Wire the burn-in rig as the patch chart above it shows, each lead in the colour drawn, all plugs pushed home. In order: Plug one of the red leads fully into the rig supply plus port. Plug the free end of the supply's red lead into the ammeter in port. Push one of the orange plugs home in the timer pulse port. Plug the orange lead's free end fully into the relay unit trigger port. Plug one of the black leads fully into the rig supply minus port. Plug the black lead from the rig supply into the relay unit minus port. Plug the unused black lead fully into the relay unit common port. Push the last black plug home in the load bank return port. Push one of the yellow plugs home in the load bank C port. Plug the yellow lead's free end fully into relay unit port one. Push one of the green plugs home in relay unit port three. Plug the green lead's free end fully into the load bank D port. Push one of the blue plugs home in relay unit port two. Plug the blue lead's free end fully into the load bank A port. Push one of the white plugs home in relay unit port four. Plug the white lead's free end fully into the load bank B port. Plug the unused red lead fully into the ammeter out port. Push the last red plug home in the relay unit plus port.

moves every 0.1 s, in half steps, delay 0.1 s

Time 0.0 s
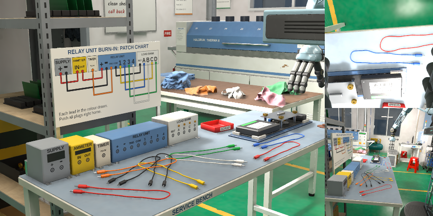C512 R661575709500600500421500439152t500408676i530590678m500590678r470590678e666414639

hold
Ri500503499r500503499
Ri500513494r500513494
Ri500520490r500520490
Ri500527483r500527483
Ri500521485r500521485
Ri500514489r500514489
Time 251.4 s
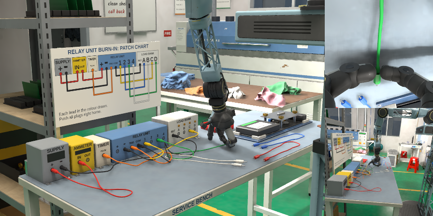C512 R573637703523594525464484592004t500484658i530604672m500511660r470604672e536465649

R499466502511500505500t500508496m500488494
R498476499t500507496i500497501m500490495r500496501
R498488499t500506496m500491495r500497501
Ri500498501r500496501
Ri500497501
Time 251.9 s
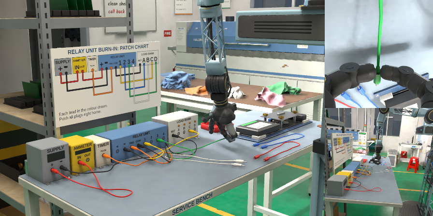C512 R572631703521593531464478590004t500484658i530598675m500511661r470596675e550454658

hold
R500498500
hold
hold
R502482501502496501500
R505460502502488501500
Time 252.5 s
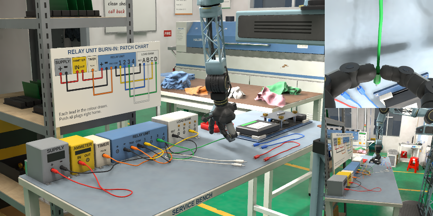C512 R572630703521593531464478591004t500484658i530595676m500512661r470594676e550454658

R509436504500470500500r500501500
R510426502498450499500t500508495m500489493
R508424506500436500500t500509494m500487492
R509428510499430502500t500510494m500485491
R499450522499426502500t500511493m500483490
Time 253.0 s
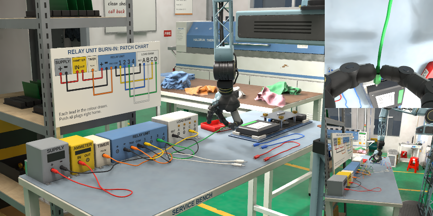C512 R574616704511593536437478575004t500484658i530595676m500512661r470595676e566438663

R482482536499424502500t500512492m500481488
R467508545499424502500
R459516548497424503500
R459514548497424503500
R459514548498424504500
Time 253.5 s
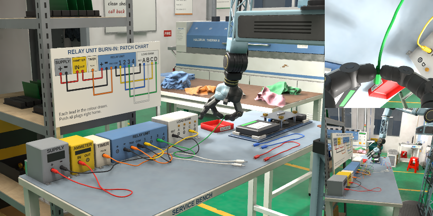C512 R568611713486593534405478522004t500484658i530595676m500512661r470595676e589434669

R458520547499424502500
R458528547499424502500
R460536546498426504500
R466546542498432504500e619624517
R473552536499442502500e588624508
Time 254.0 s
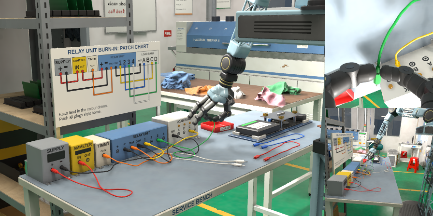C512 R556617723469594517411478459004t500484658i530595676m500511661r470595676e616450676

R476556524501454503500e555618504
R485554515501470503500
R493538506501486503500
R498522504
Ri500499500m500482489
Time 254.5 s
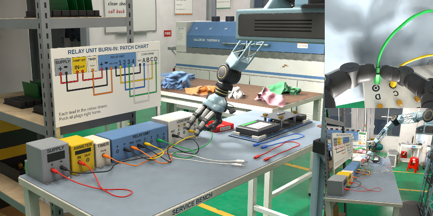C512 R552629729464593505432477431004t500484658i530595676m500511661r470595676e629475677

Rt500509494m500488493r500499501
Rt500506496i500499501m500492496
hold
hold
R491500505
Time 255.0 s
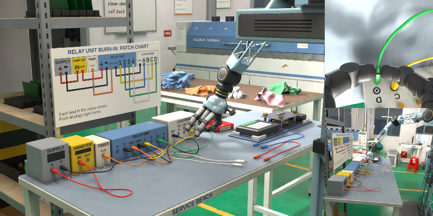C512 R551630729464593505431477431004t500484658i530594677m500512661r470594677e629476677

R486500511
R483500514
R485500513t500506497i500501499m500490494r500500499
R488502512
R490504509
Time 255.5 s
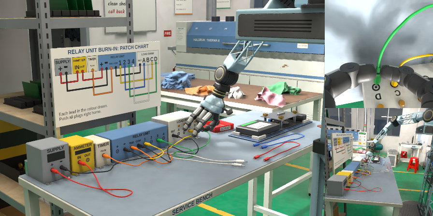C512 R548630732464593505431477431004t500484658i530594677m500512661r470594677e626477677

R490502507497498497500
R492496509495496496500
R491496511
R493498512t500507496m500488493r500501500
R492498508500500500500t500508496m500486492
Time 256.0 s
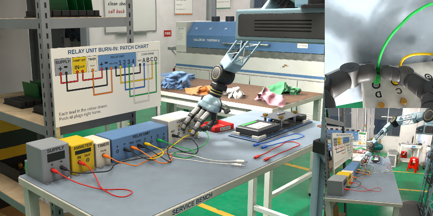C512 R546631734466594502432477430004t500484658i530595676m500512661r470594676e624480677

Rt500510495m500484491
Rt500511494m500482489
Rt500512493m500481488
Rt500513492m500480487
Rt500511493i500503499m500482488r500503499
R499498502t500505496i500514493m500492493r500513493
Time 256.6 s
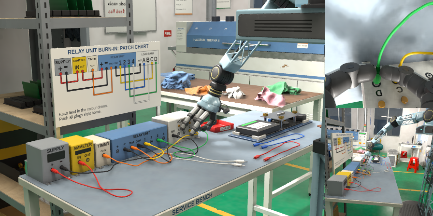C512 R546631734466594502432477430004t500484658i530595676m500511661r470595676e623480677

R500498500500498500500t500498499i500517491m500503498r500522487
R500498500502492501500t500495500i500520487m500507499r500524484
R500498500503488503500t500495500i500515489m500508500r500518487
R502500501505484504500i500512490m500506501
R503500499503486503500m500502500
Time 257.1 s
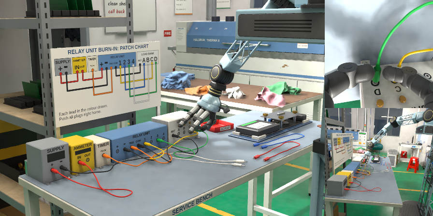C512 R546630735465594502436477427013t500481658i530617663m500517660r470621660e624481677

hold
R500500500
Ri500501499
hold
hold
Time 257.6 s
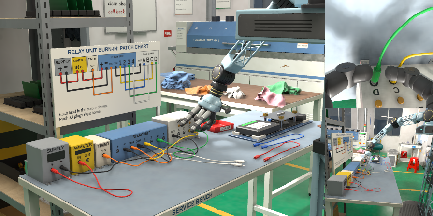C512 R546630735464593501441477423017t500479658i530624657m500519660r470625657e627483676

R498502499502498501500
R497504497501494503500
R495510496501494503500
R497512497501494503500
R497510497
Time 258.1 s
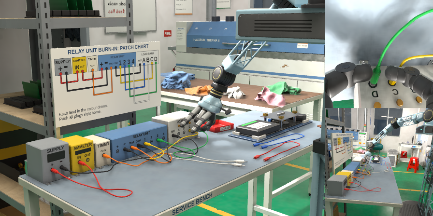C512 R545631734462593500444477421017t500479658i530625657m500519660r470625657e628485676

R499504497500498500500
R500500500
Rt500502500m500499500
Rt500505500m500495500
hold
Rt500501500m500495500
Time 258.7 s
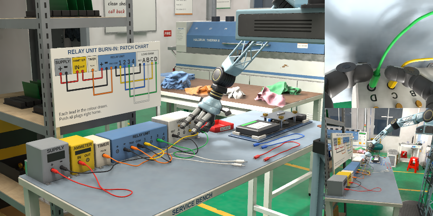C512 R545633734462593500445477420014t500480658i530625657m500518660r470625657e628486676

Rt500498500m500495500
Rm500495500
Rm500495500
Rt500504498i500499501m500497498r500499501
Rt500509496i500495504m500492494r500496504
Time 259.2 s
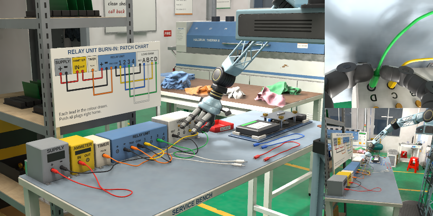C512 R545633734462593500445477420008t500480658i530625657m500511660r470625657e628486676

Ri500493506m500491493r500492507
Rt500509496i500492506m500488493r500491507
Ri500492506r500492507
Ri500492506r500492506
R499498502i500492505m500489494r500492505
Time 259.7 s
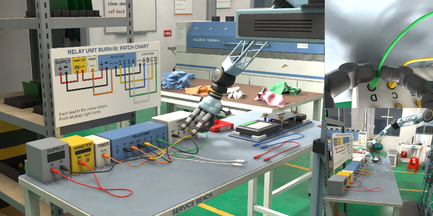C512 R545633734462593500445477420004t500483657i530616664m500510659r470615665e628486676

Ri500492505r500492505
R498498505i500492505r500494504
R497498507t500509495i500492504m500486492r500493504
R495498511t500511495i500492504m500483491
R493498512t500512494i500493504m500481489r500497501
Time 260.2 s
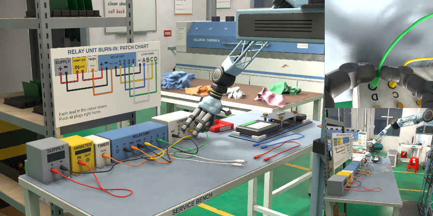C512 R545632734462593499445477420004t500484657i530604671m500510659r470604672e628487676

R490496513t500513493m500478487r500497501
R489496515t500514492i500496503m500476484r500497501
R489496515t500515491m500474483r500495502
Rr500496502
hold
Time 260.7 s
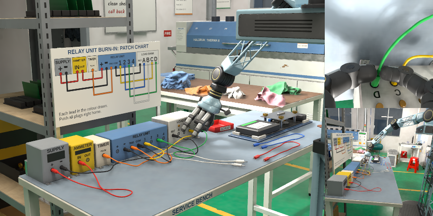C512 R545632736462593499445477420002t500485657i530597676m500511659r470598675e627488676

hold
R495498507t500513492i500502499m500477485r500502499
R498498505t500505496i500513492m500490493r500514492
R498498504t500495501i500518489m500505500r500520488
R498498504t500491502i500523484m500511501r500521487
R499498502t500491502i500519487m500511501r500518487
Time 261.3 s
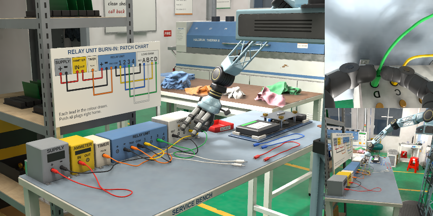C512 R544632736462593500445477420007t500483657i530610668m500513659r470611668e627487676

R503498497t500493501i500510492m500509501
R509490495t500498500i500505496m500503500
R514478493500504500500m500499500
R523462488500524500500
R532452481500546500500m500499500
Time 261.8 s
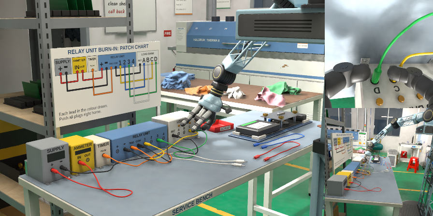C512 R546629735462593501443477421023t500476658i530625657m500522660r470623658e628485676

R538448478500564500500
R537454475499570497500
R535462476499572497500
R533464480499572497500
R532468481500574496500
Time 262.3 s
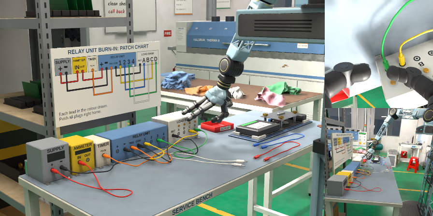C512 R556618730469593521409477465022t500476658i530625657m500521660r470624658e618455676

R531468483500574496500
R527472483500574496500
R529472484500572496500
R527474483501572494500
R525476483499574493500
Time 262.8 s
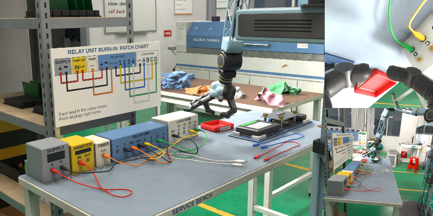C512 R565610726488593535406478527022t500476658i530625657m500521660r470624658e587437670

R521478481498574495500
R525478483498574495500
R527480483496572494500
R524484484496570494500
R523484486495570496500e365542423
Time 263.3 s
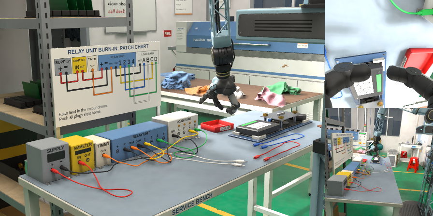C512 R573604722513594533442480579022t500476658i530625657m500521660r470624658e556433657

R526484485497572497500e371558421
R526486485497574497500e387570429
R527488488497574497500e409576443
R531492490495572498500e434578460
R534496491495572498500e461576480
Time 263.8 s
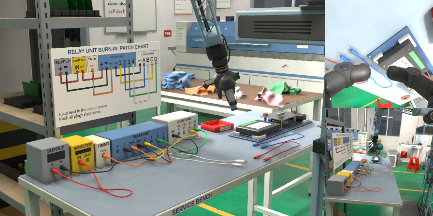C512 R581599719530594517501482598022t500476658i530625657m500521660r470624658e530444641

R536504492495572498500e485572500
R537510495496572498500e502566514
R538518493497574501500e516562524
R536524492497574501500e528554532
R533528490497572501500e536552538
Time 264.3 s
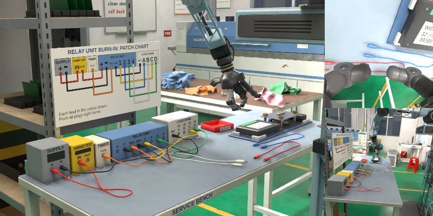C512 R590601717533594493561485578022t500476658i530625657m500521660r470624658e527461641

R530530491497572501500e543546541
R530532491497574501500e547542542
R532534492499574502500
R531536490498572504500
R532540488498572504500e560532542
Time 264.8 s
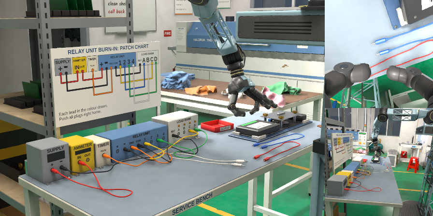C512 R597609714521594474596486526022t500476658i530625657m500521660r470624658e537473651

R532544488501574503500e559534539
R532546488501574503500e557532534
R532552486501570503500
R537554486500564500500
R532548486500542500500
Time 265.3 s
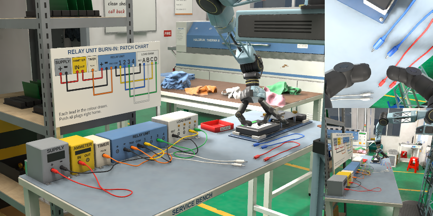C512 R605621711500594467592487464022t500476658i530625657m500521660r470624658e552481660

R522536490502518501500
R511520496
hold
hold
R500498500500500500500
hold
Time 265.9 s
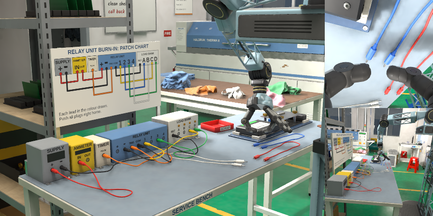C512 R609627709495594467587488452022t500476658i530625657m500521660r470624658e559486664

R500506500
R500518500500504500500
R500534500500506500500
R500544500500508500500e514538502
R501546498500508500500e513538499
R501538498e514532502
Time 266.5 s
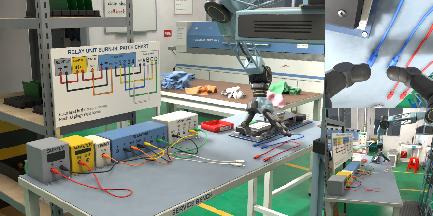C512 R609633709494594467585487449022t500476658i530625657m500521660r470624658e561490664

R500528500e509524500
R500520500
R500512500500506500500
R500504500500518500500
R502502501500522500500
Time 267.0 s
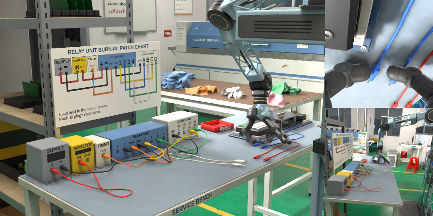C512 R609640709493594467583487446022t500476658i530625657m500521660r470624658e564496664

R502502501
hold
R501504498
R501506498
R501506498500500500500
hold
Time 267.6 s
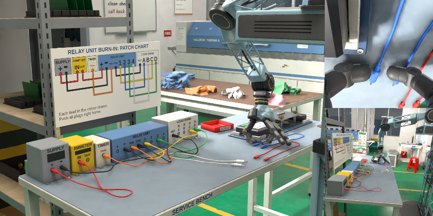C512 R609640710490594469578488438021t500477657i530625657m500521660r470624658e565496665

Rt500499501
hold
R503504499
hold
R504502502m500499500
Rt500503501m500495500
Rt500504501
Rm500495500
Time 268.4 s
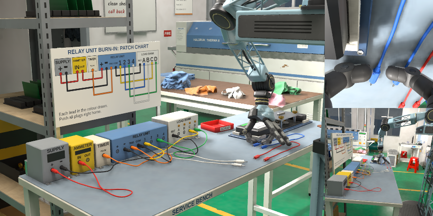C512 R609641710490594469578488438017t500478657i530625657m500519660r470624658e566496665

Rt500503501m500495500
Rt500503501m500495500
Rt500503501m500495500
Rt500503500m500495500
Rt500501500m500498500
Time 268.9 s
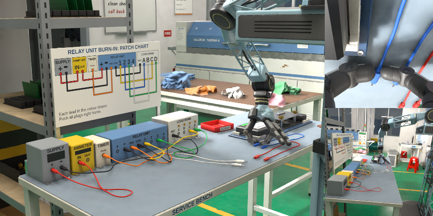C512 R609640710490594469577488438006t500483658i530625657m500512660r470624658e566496665

Rt500502498i500498502m500494496r500499500
Rt500507496i500493506m500487492r500496503
Rt500510494i500493506m500482488r500493506
Ri500492506r500493505
Rt500512493i500492506m500481488r500495504
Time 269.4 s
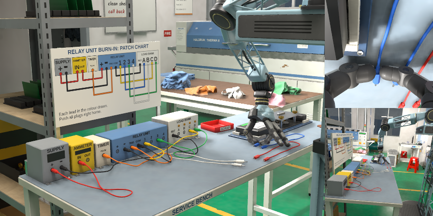C512 R609641710490594469577488438005t500483658i530619662m500511660r470615665e566496665

R501500498i500492506r500495503
R501492498i500492505r500493504
R501484498t500511494i500492505m500483490
R500472500496500494500t500508496i500492505m500488494r500492505
R500466500491500490500t500506497i500492505m500491496r500492504
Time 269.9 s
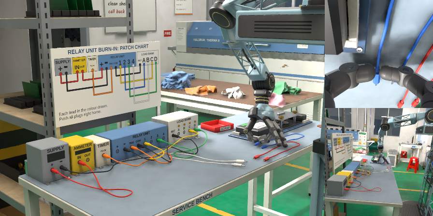C512 R609639710490594468577487438004t500483658i530606670m500511660r470606671e565495665

R499464502490500489500i500492504m500490494
R500468500491500490500t500508495m500488493e480500491
R500476500494500493500t500509495m500487492r500496502
R498486499t500506497i500496502m500491495r500495502
hold
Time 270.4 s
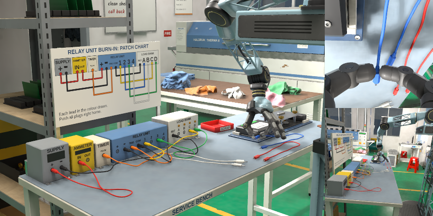C512 R609631710497593462576477439004t500483658i530597675m500511660r470597675e560493663

R502498501r500498501
Rt500506496i500499500
hold
hold
R499482497
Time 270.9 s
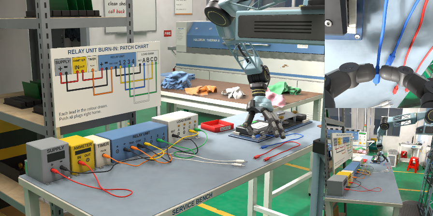C512 R609630710497593462576477439004t500483658i530594677m500511660r470594677e560492663

R495458496500494500500
R484428493500472500500
R469414486500446500500m500490494e418438462
R452422481500432500500t500508495m500488493r500501499
R441442476500426500500t500509495m500487492
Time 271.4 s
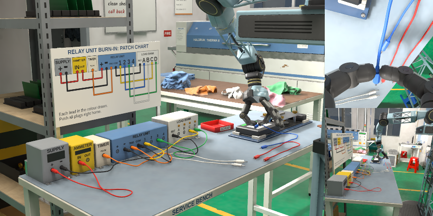C512 R606616708506593463588478459004t500483658i530594676m500511660r470594677e552482660

R435462478500426500500t500510494m500485491
R435476480499426502500t500511493m500483489
R433486479499426502500t500512492m500482488e422474435
R435490480499426502500
R439494480499426502500
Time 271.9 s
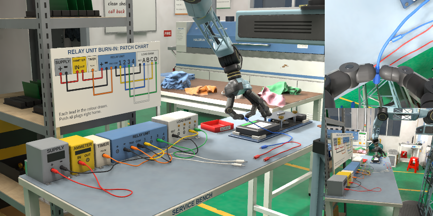C512 R590609703525593474596480520004t500483658i530594676m500511660r470595676e530471645

R440498482499426502500e445474441
R443502481499426502500e451474443
R444502482499428502500e459470449
R444502482498428504500e467462455
R446504483497428503500e478462466
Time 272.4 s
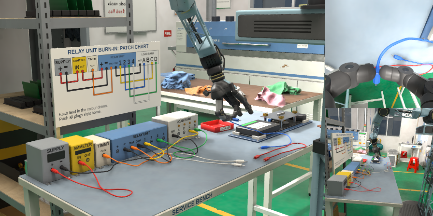C512 R575609699534594493564482575004t500483658i530594676m500511660r470595676e517463630

R446504485497428503500e484456471
R448504484497428501500
R446504483499428502500
R446504483497428501500
R448504484497428501500
